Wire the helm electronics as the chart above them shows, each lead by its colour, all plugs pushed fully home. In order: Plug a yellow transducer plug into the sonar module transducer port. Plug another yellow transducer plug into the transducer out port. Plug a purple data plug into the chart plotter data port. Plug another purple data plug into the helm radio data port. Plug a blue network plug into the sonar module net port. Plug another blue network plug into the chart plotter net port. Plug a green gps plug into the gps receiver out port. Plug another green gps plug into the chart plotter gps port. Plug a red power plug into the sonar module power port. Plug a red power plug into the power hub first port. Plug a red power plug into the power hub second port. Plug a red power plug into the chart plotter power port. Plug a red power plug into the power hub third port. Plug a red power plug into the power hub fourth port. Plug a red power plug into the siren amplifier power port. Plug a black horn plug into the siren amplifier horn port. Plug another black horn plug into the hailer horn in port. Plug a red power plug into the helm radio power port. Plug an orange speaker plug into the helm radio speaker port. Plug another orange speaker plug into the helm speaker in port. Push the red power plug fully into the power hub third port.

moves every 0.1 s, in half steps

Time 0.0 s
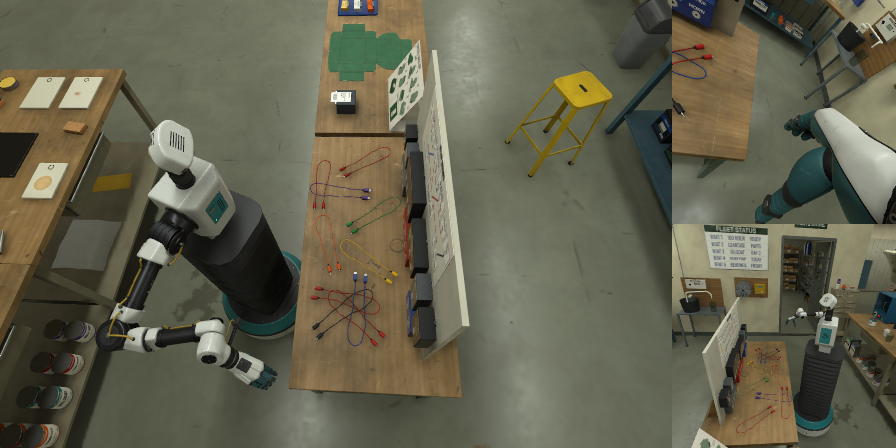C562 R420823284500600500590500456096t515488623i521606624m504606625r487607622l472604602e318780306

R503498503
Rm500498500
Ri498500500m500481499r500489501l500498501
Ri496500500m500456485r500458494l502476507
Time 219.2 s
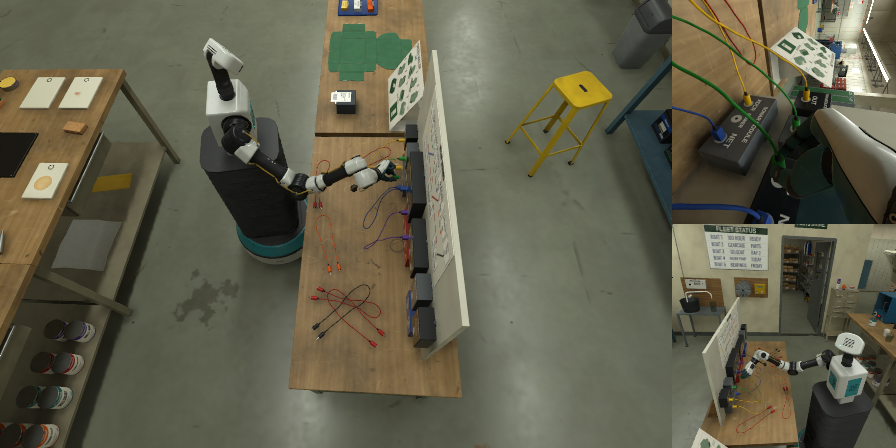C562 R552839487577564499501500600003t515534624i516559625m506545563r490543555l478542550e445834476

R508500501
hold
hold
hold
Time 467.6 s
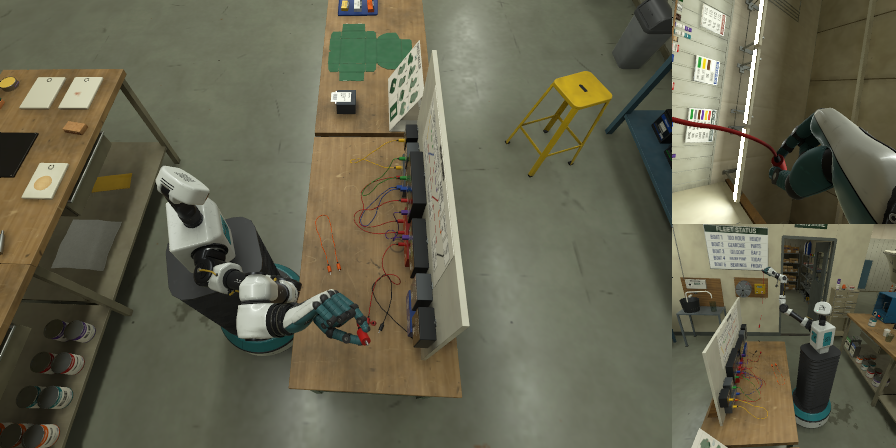C562 R504665281580492441543440568005t516532624i517558625m507545562r490544555l478542550e450751327

hold
hold
hold
hold
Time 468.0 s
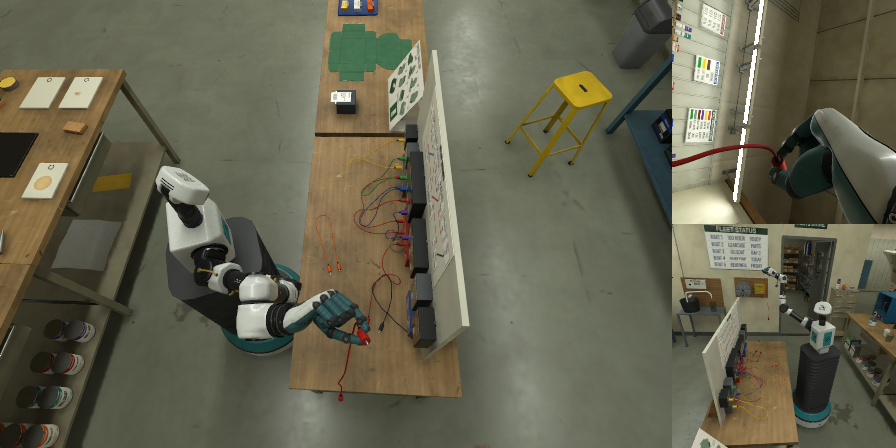C562 R504665281580492441543440568005t516532624i517558625m507545562r490544555l478542550e450751327

hold
hold
hold
hold
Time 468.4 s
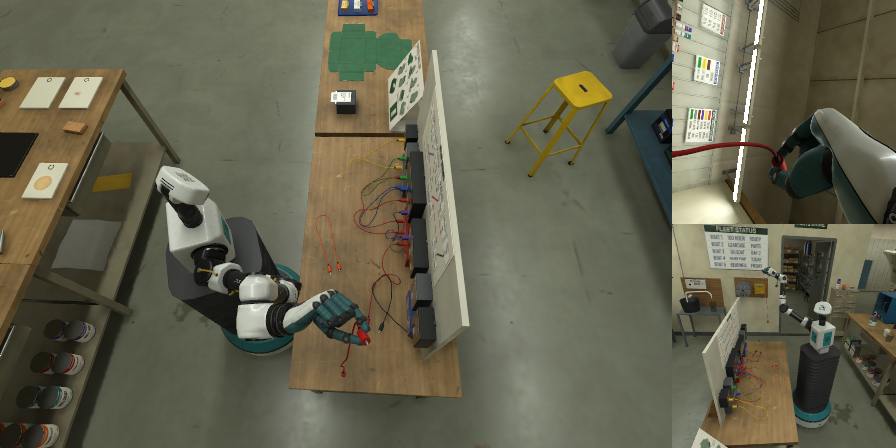C562 R504665281580492441543440568005t516532624i517558625m507545562r490544555l478542550e450751327

hold
hold
hold
hold
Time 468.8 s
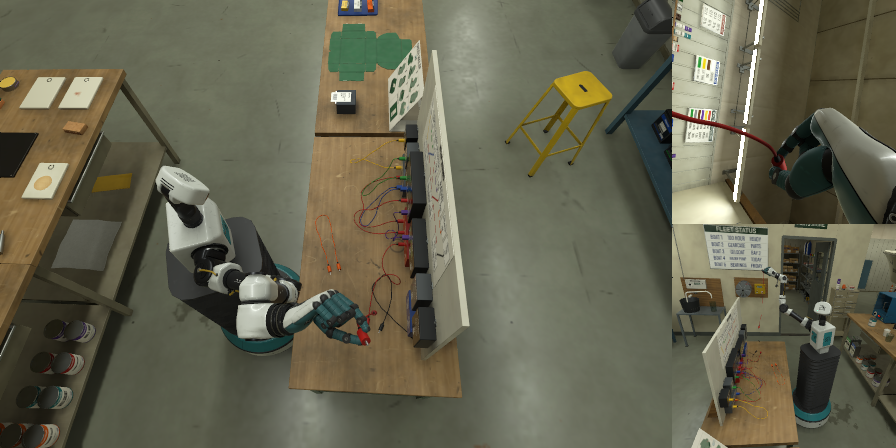C562 R504665281580492441543440568005t516532624i517558625m507545562r490544555l478542550e450751327

hold
hold
hold
hold
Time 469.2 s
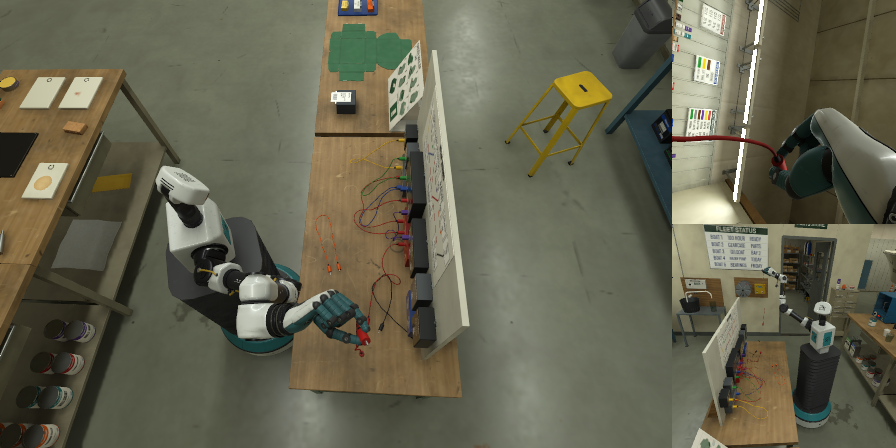C562 R504665281580492441543440568005t516532624i517558625m507545562r490544555l478542550e450751327

hold
hold
Ri501487495m500500501r500500501l500500501
hold
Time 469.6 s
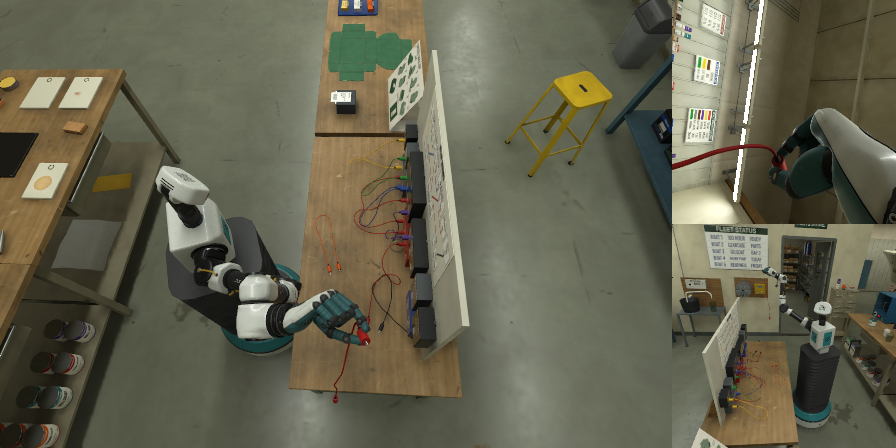C562 R504665281580492441543440568005t516532624i516558625m507545562r490544555l478542550e450751327

hold
hold
hold
hold
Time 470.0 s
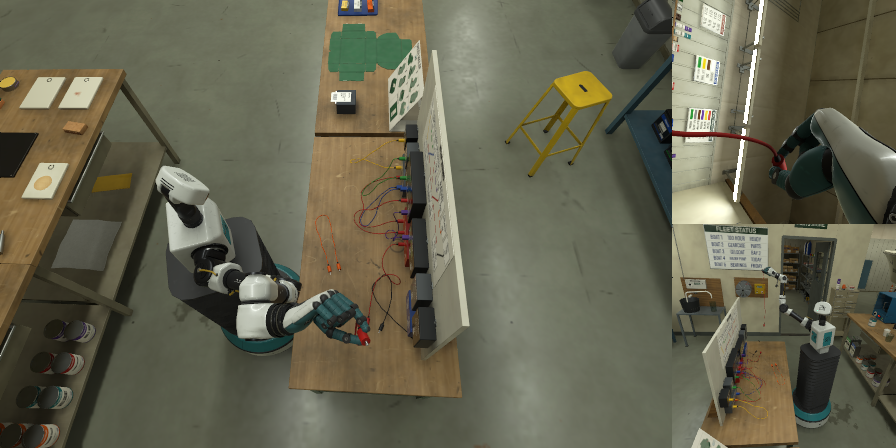C562 R504665281580492441543440568005t516532624i516558625m507545563r490544556l478542551e450751327

hold
hold
hold
hold
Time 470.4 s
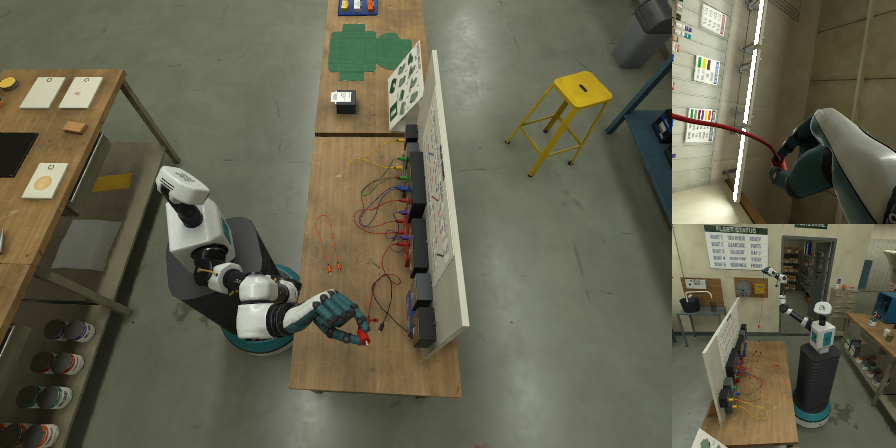C562 R504665281580492441543440568005t516532624i516558625m507545563r490544556l478542551e450751327

hold
hold
hold
hold
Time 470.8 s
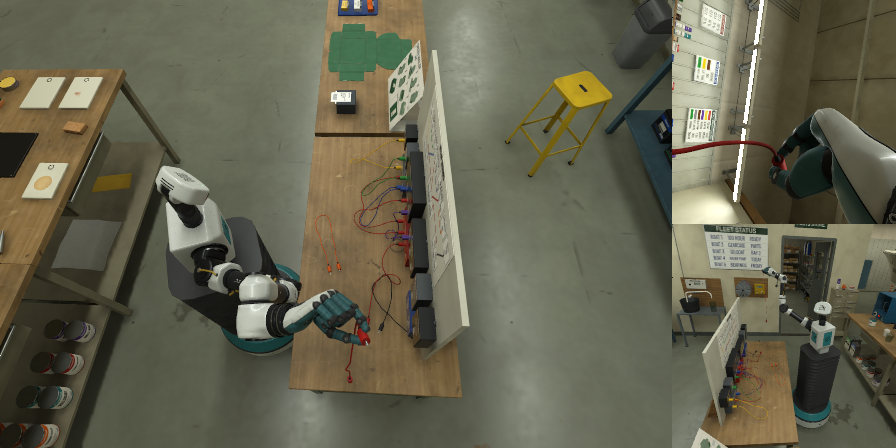C562 R504665281580492441543440568005t516532624i516558625m507545563r490544556l478542551e450751327

R504518505493494508500
R512542508488486514500
R518562509483480521500
R520568509482478522500t501520493i503483494
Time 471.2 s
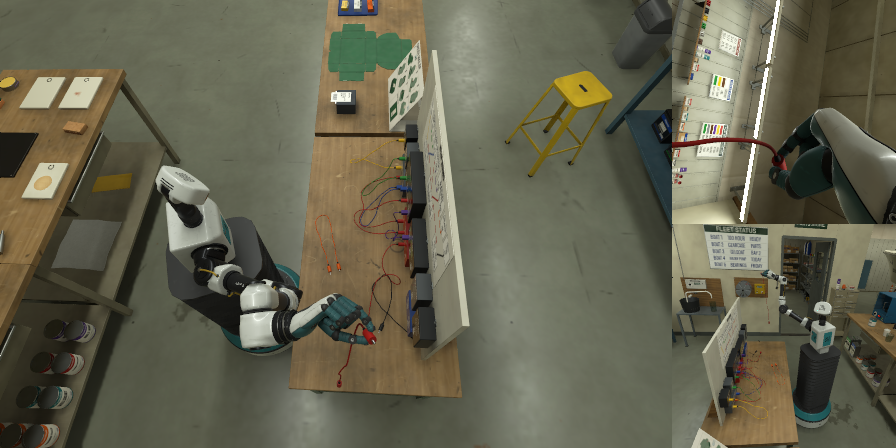C562 R507675283586496450542451576005t516532624i516558625m507545563r490544556l478542551e450755323

R522570511480476523500t502523491i504480491
R520570512480476523500t502527489i504476489
R520570512480476523500t503529487i504472486
R520572512482476522500t504531485i502469483
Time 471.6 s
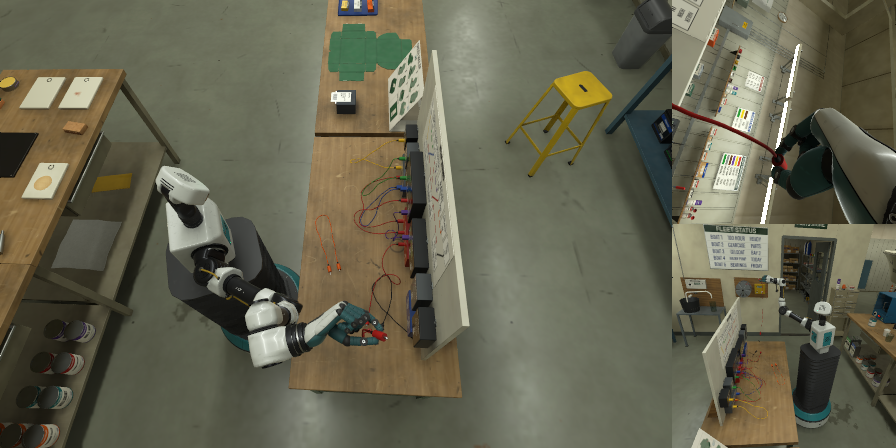C562 R512688285593503462537466587003t514534623i519558625m507545563r490544556l478542551e448761316

R520572512482476522500t506533484i503468482
R520574512482476522500t508532485
R518572513482476519500
R518574513482476519500
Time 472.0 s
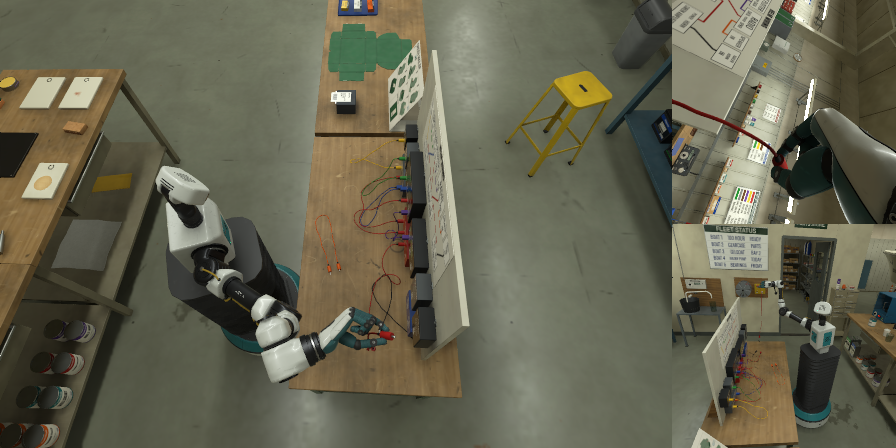C562 R517706288597514478524484596003t515533624i517558625m507545563r490544556l478542551e447765311

R517574515483476517500
R516574513484478515500
R514578512486480514500
R512580511487482513500
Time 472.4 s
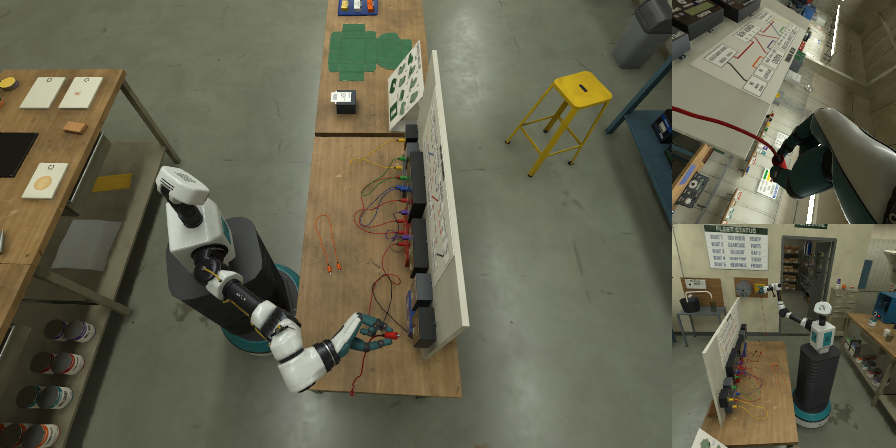C562 R521720290597522489512496599003t516533624i516558625m507545563r490544556l478542551e446771307

R506580508492486509500t505530486i505472486
R501574504t505532485i505470485
R497552503498498501500t505533484i506469483
R495530504
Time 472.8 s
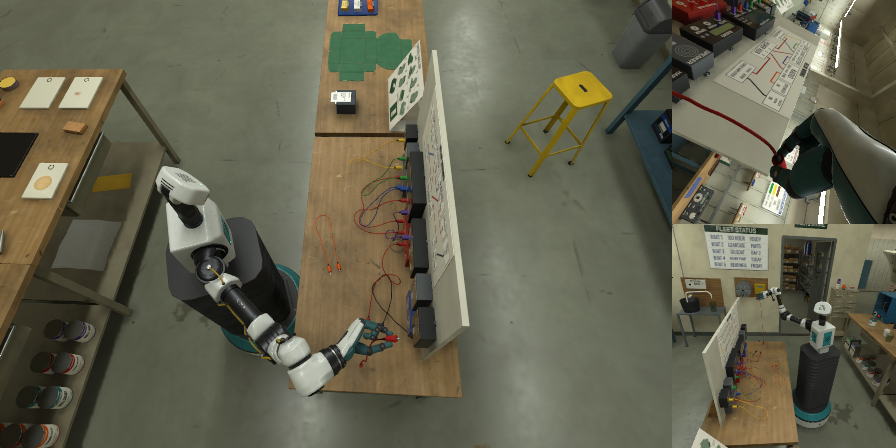C562 R522736291597525494506500600003t516533624i516558625m507545563r490544556l478542551e440784299

R497514505
R497510505t504526489i505475488m499500499r500500499
R497510503t503518493i503482493l500500499
R496510501t502514495i502486495
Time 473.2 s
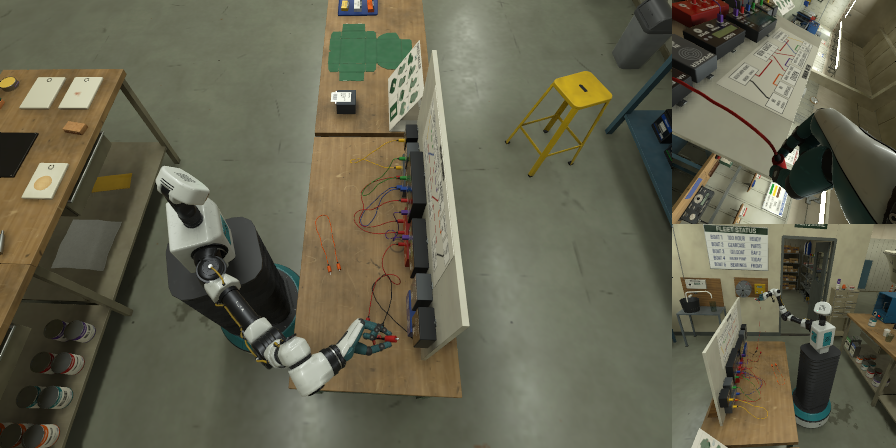C562 R522739291597525494506500600004t517533624i516559625m506545562r490544555l477542550e436786295

R497512500
R496510501l501500500
R497510503
R497510503
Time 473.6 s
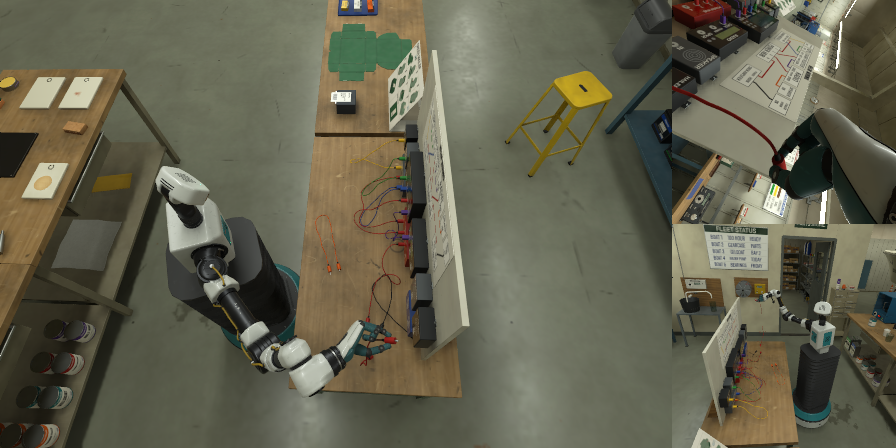C562 R522742291597525494506500600004t517533623i516559625m506545562r490543555l478542550e433788293

R498508504
R497504503
R497500503
hold
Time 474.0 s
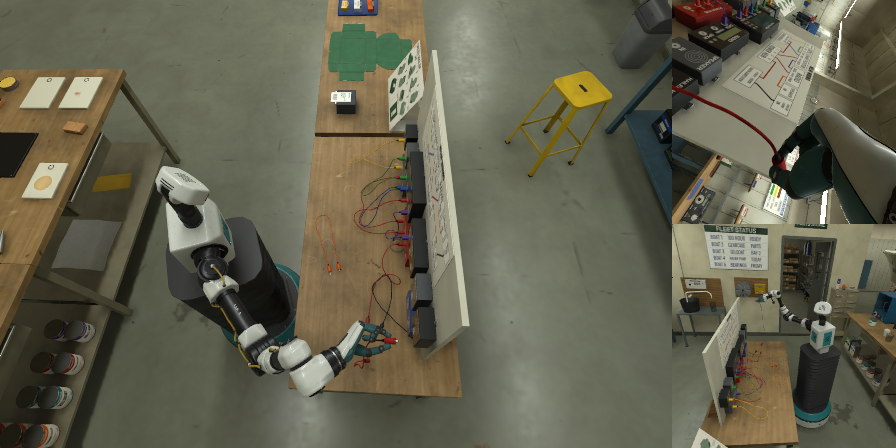C562 R522743291597525494506500600004t517533623i516559625m506545562r490543555l478542550e431789291

hold
hold
hold
hold
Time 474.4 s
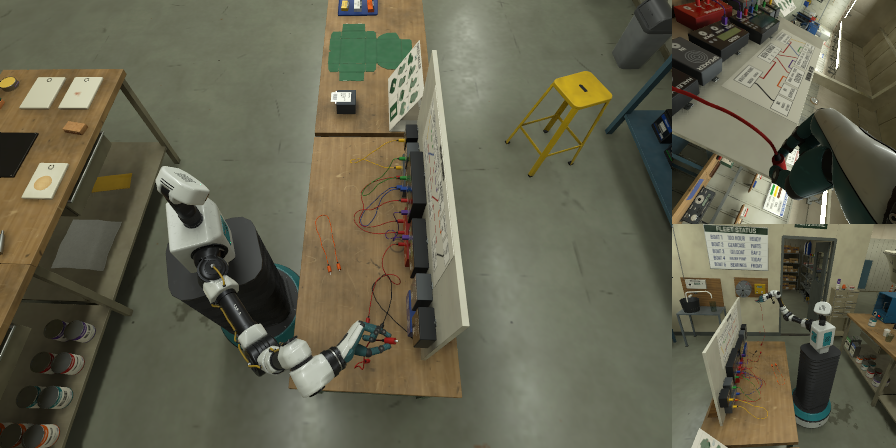C562 R522743291597525494506500600004t517533623i516559625m506545562r490543555l478542550e431789291

hold
R487504538496498508500
R478512574494494515500t500515495m500500501r500500501
R470520606489494519500
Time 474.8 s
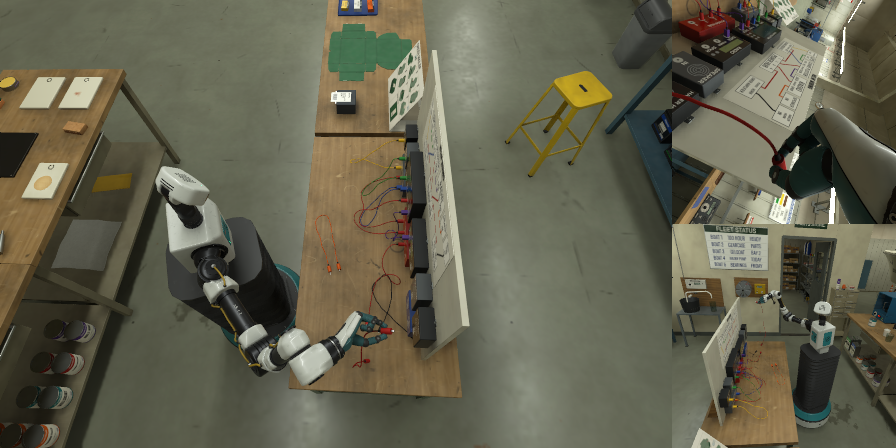C562 R519745300595531495504503600004t516533623i516559625m506545562r490543556l478542550e431790291

R467524619489494519500t500518494i503482493l500500501
R465530623489494519500t501517494i503483493
R464536621492492519500t501518494i503482493
R466542617493494516500t502522492i504478491
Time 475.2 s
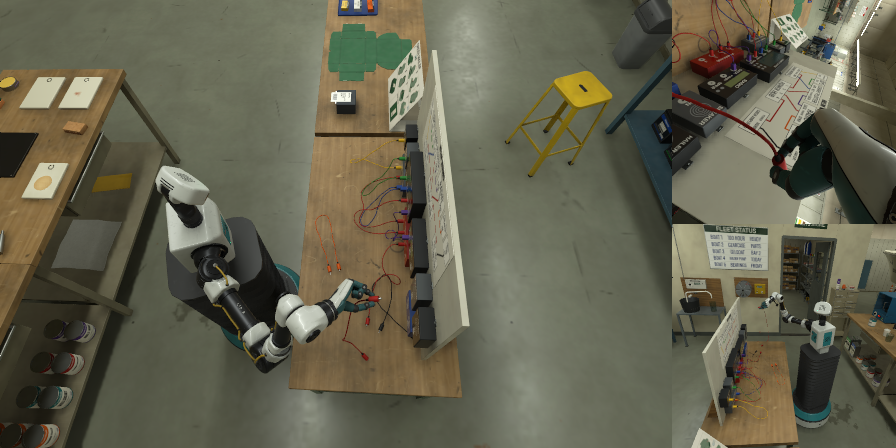C562 R513753324590543496499510599004t516533624i516559625m506545563r490543556l478542551e433795293

R467550616493494516500t502525490i505475489
R469558612494494515500t502524491i505477490r500500499
R471564608496494514500t501518494i503482493m500500499
R472572602497496512500t501514495i503485494
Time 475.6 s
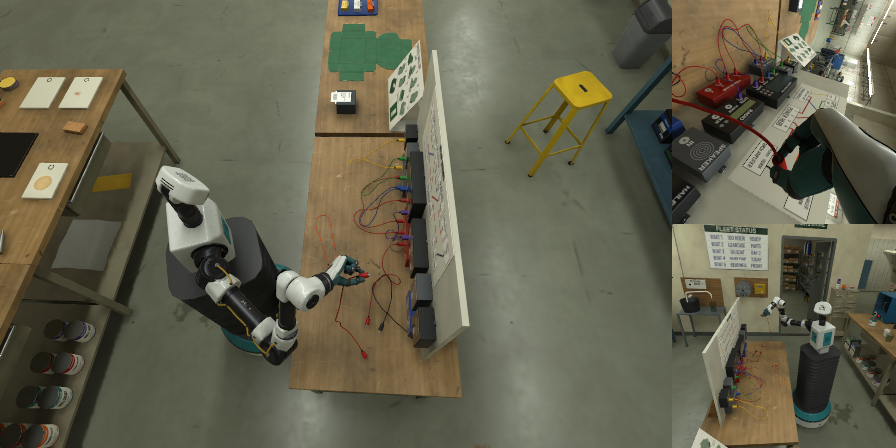C562 R507764343586550497495514599004t516533624i516559625m506545563r490543556l478542551e439803300

R474578598498496514500
R477582596500494513500
R481586595504492512500t501515495m500500501
R484586592506492511500
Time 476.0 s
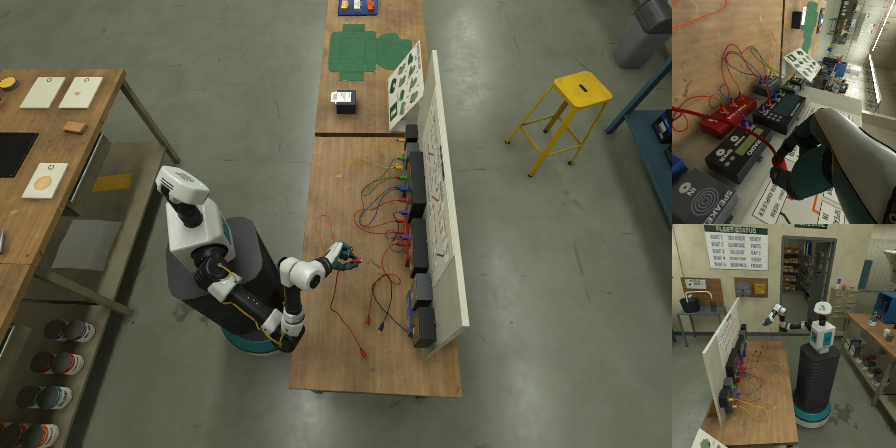C562 R503784365581558501490512599004t515532623i517558625m506545562r490543556l478542551e443817311

R487588592509492511500
R490588593510492510500
R496590591513494510500
R502590588513494510500
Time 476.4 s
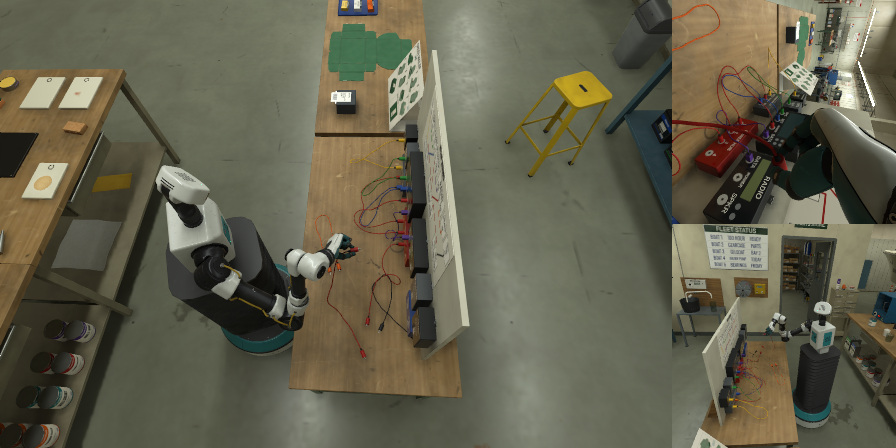C562 R501803383577563510484503599004t515532623i517559625m506545563r490543556l478542551e443837333

R508592586513496510500
R516594584513498510500
R525594580512500508500t502519494i502482493
R536596574509502508500t502517495i502483494
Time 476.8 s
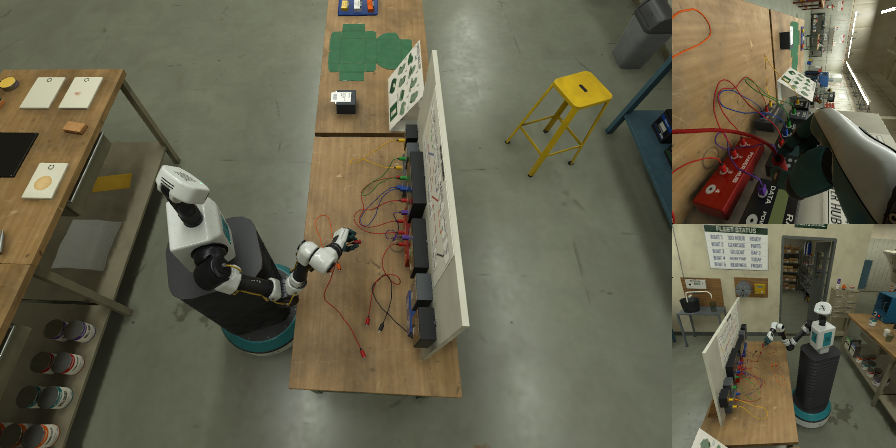C562 R506822399572567517483493598004t515533624i516558625m506545563r490543556l478542551e433851358

R547596565505506506500t502519494i503482493
R558596553501510504500t503522492i504478491
R568594540498512501500t503525490i505475488
R576596524496516501500t503528488i505472486
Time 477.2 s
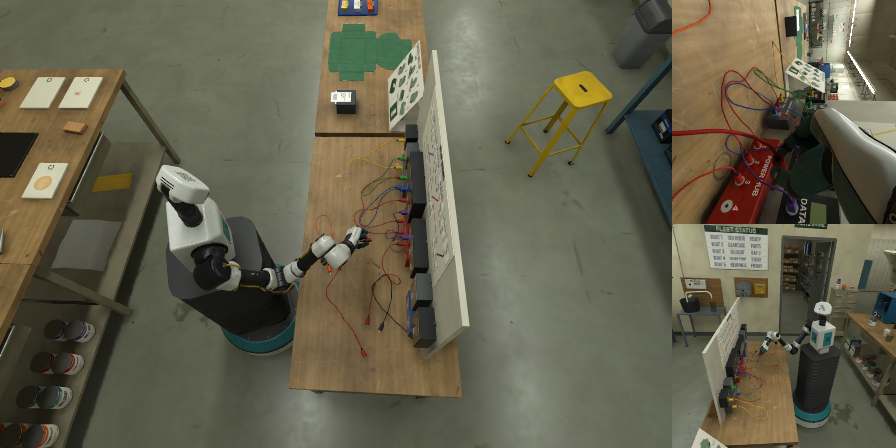C562 R518842409570570513490492599004t515533624i517558625m506545563r490543556l478542551e426854373

R580594510493518501500t504531485i505469483
R582592496492518499500t505533484i506468482
R578586486490518498500
R563568483492516496500
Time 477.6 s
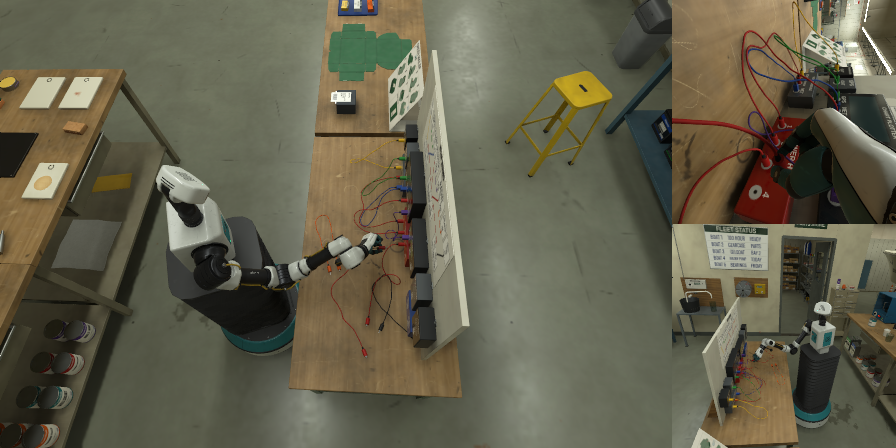C562 R532860409571571502500497600003t515534623i516558625m506545563r490543555l478542551e428853375

R543546486493512498500
R522518492
R508502494
Rt504525489i504474487m500500499
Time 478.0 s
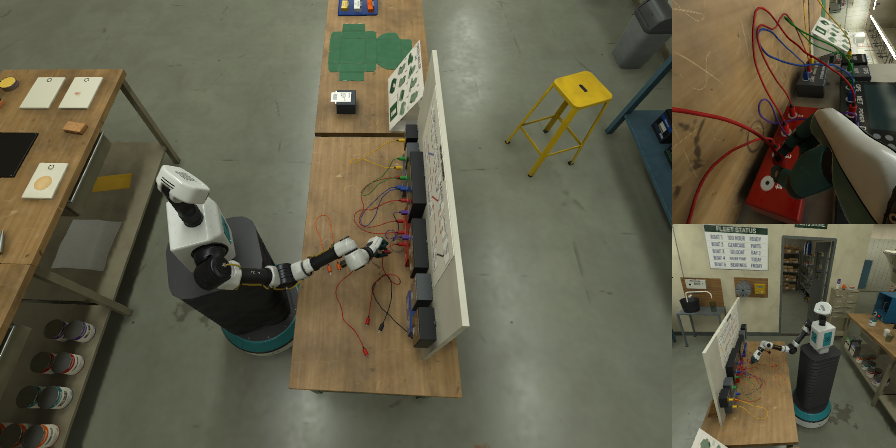C562 R538866407571570496505500600003t515534623i516559625m506545563r490543555l478542551e430851375

Rt503518494i503481493l500500499
Rt503514495i502485494
Rl501500500
hold
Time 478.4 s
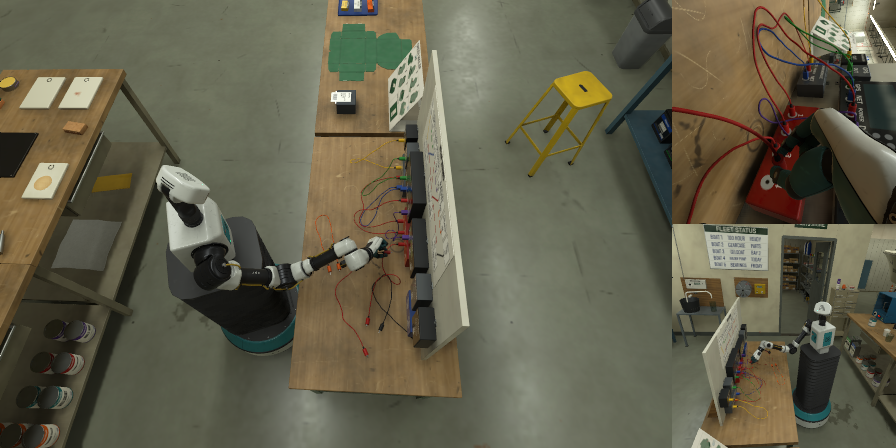C562 R538866406571570496505500600004t516533624i517559625m506545562r490543555l478542550e430852375

R502496499
hold
hold
hold
R516512500500502497500
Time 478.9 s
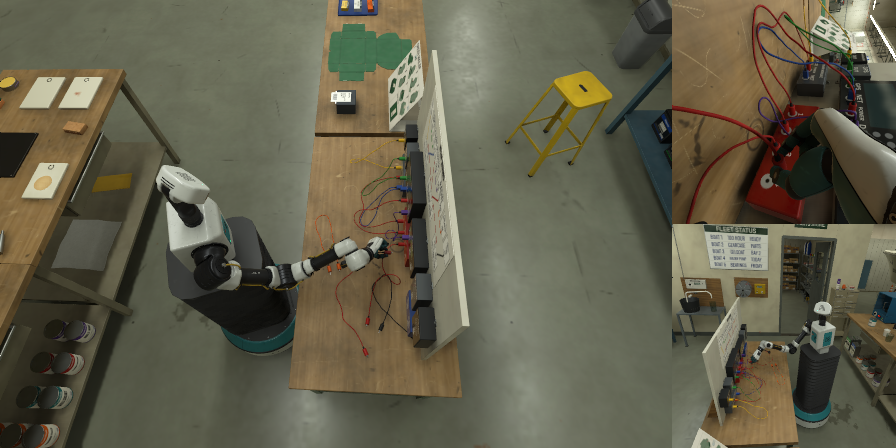C562 R539866406571570496505500600004t516533623i517559625m506545562r490543555l478542551e430851374

R534530501
R548540500499502498500
R547534498t503518494i502482493m500500501
R537524498t503522492i503478491
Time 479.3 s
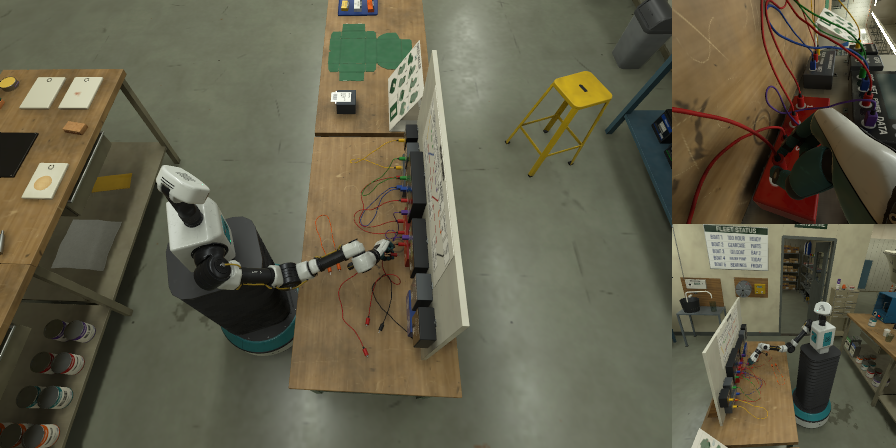C562 R547874406572570495507500600004t516533623i516559625m506545562r490543555l478542551e436847374

R523512500t504525490i504475488
R508502501t504528488i506472486
Rt503521492i504479491
Rt502514496i502486495m500500499
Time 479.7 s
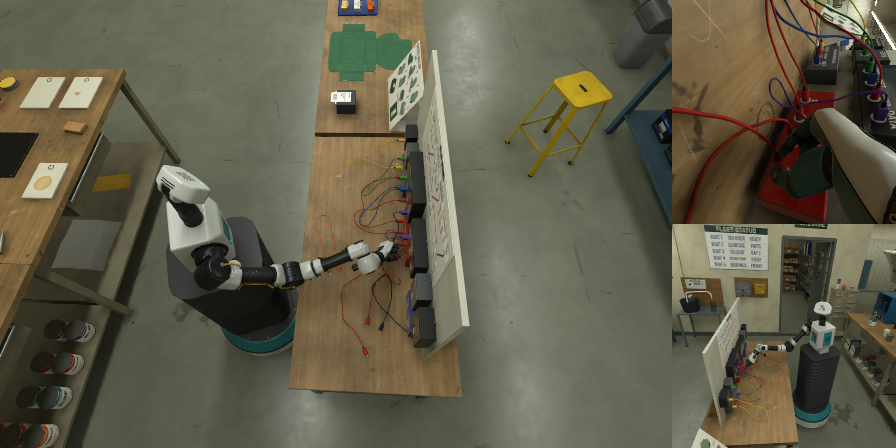C562 R551876405572569495507500600003t516533624i516558625m506545563r490543555l478542551e438844374

Ri499485494
Rt505513496i491484493
Rt507514495i497484493
Ri500485494m500500501
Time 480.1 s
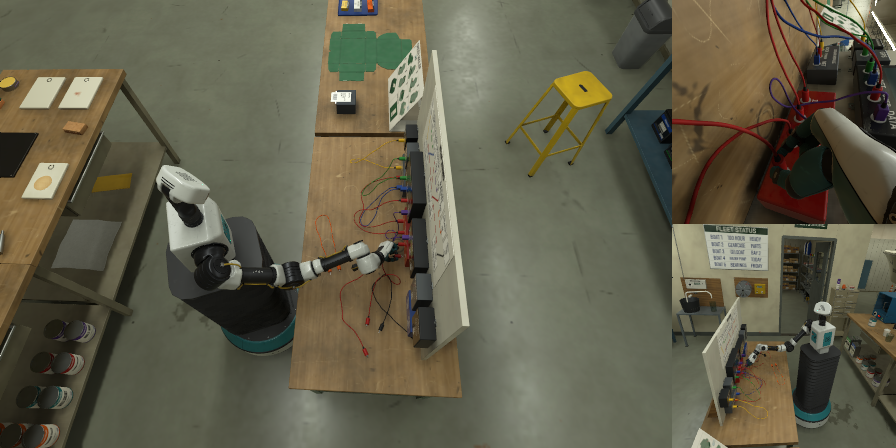C562 R551876405572569495507500600004t517532624i516558625m506545562r490543555l478542551e438845374

hold
Rt501516495i502486495
R498496501500502500500
R501498502500508497500
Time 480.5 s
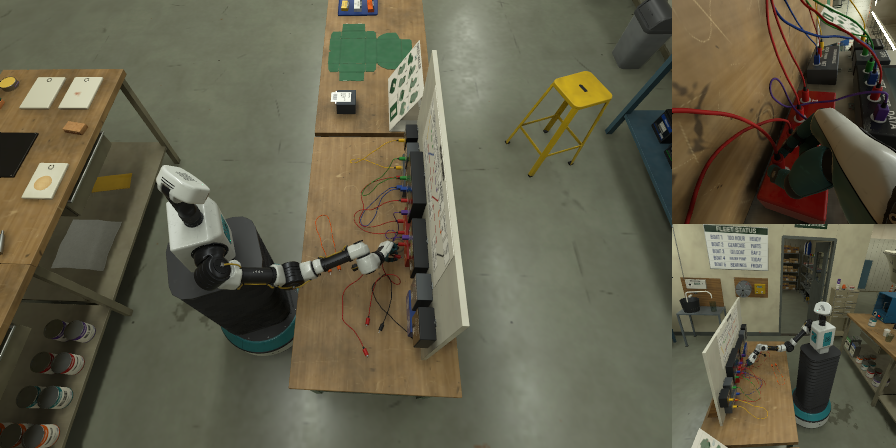C562 R551876405572569495507500600004t519533624i516559625m506545563r490543555l478542551e438845374

R503498503499512496500t499515495
R503498503499514496500
R503496503499512496500
hold
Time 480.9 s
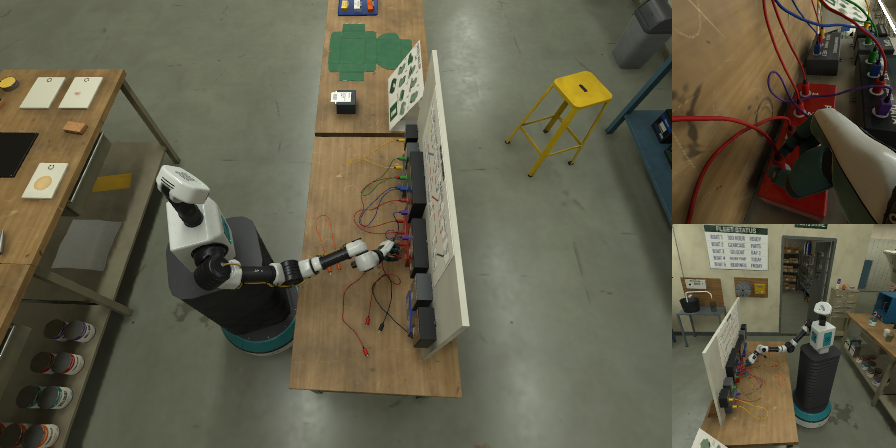C562 R552876405573568489515500599004t518533624i516559625m506545563r490543555l478542551e437845376

hold
hold
R498496501499490498500
R500496497497474497500
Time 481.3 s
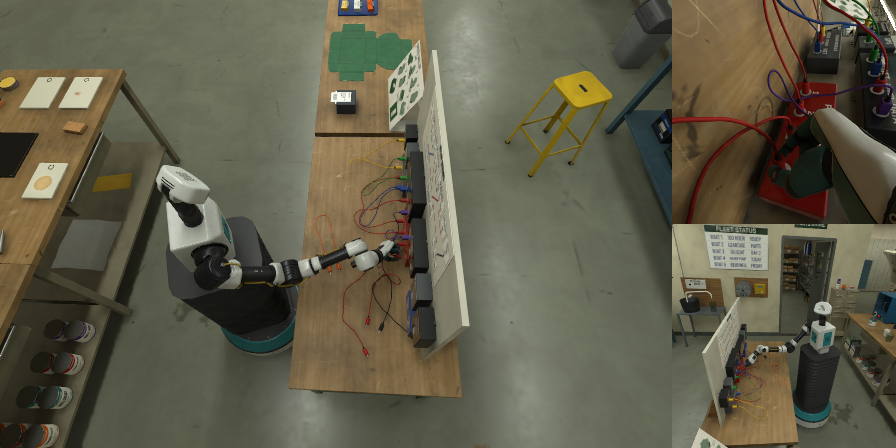C562 R552876405573567488516500599004t518533624i516559625m506545563r490543555l478542551e437845376

R503496495499470496500t499515495i503485494
R505496496500480497500t499516494i503483493
R506496501t499515495i503484494
R504494502
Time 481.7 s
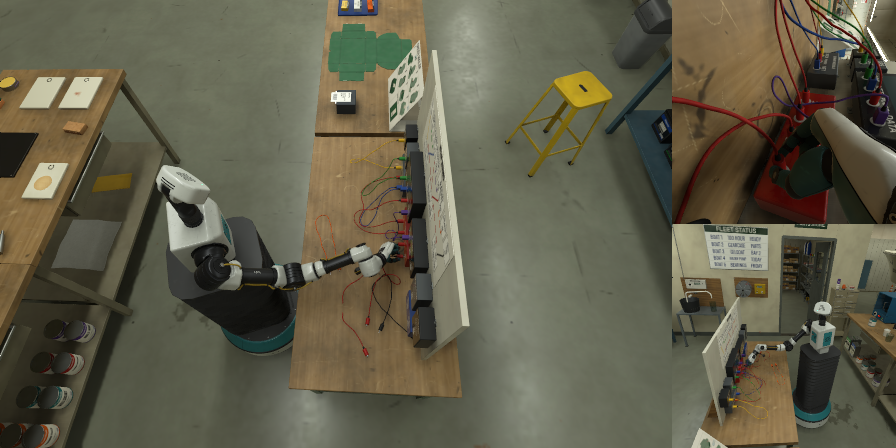C562 R553876405575566499500501600004t517533624i516559625m506545563r490543555l478542551e440843372

R506494501t500517495i503483494
R507496499t500520493i503480492
R510496500t501524491i504476490
R510494500t501527489i505473487
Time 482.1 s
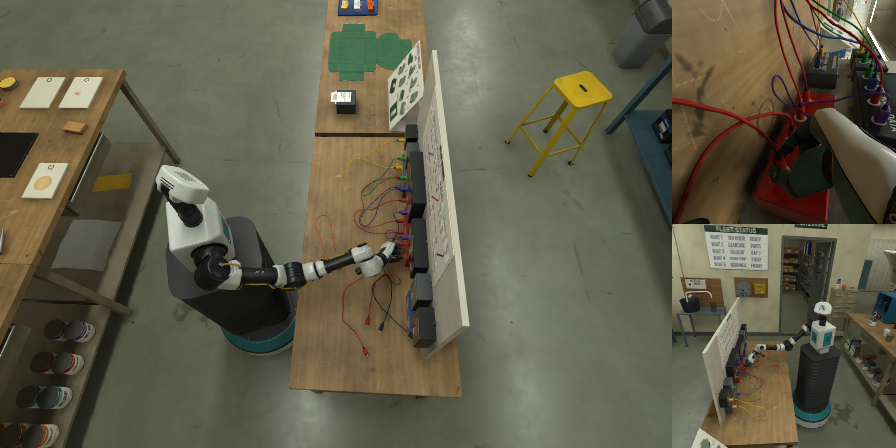C562 R554876405575566500500501600004t517533624i516559625m506545563r490543555l478542551e441842372

R512492498t501530487i506470485
R497496500500500500500t501533484i507468482
hold
Rt500532485i507467482
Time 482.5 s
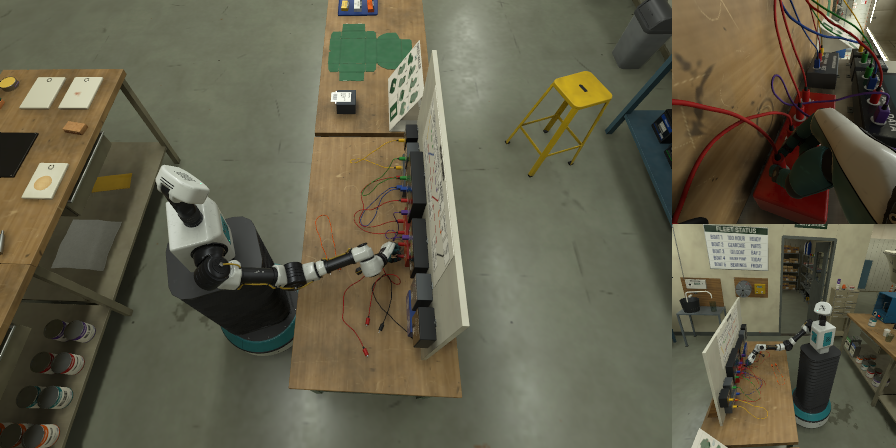C562 R554876405575566500500500600003t517534624i516559625m506545563r490543555l478542551e441842372

hold
R498494501
hold
R500492500501500502500
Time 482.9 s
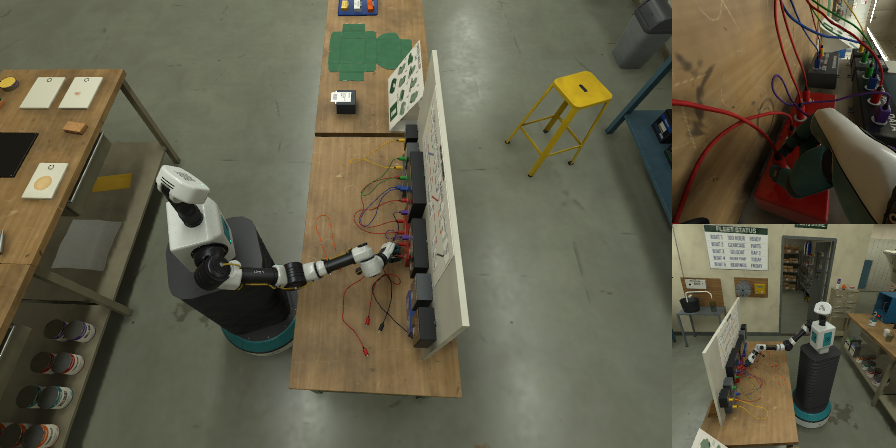C562 R554876405575566500500500600003t517534624i516558625m506545563r490543555l478542551e441842372

R504488499502498509500
R507488497502498512500
R510488497
R512492496
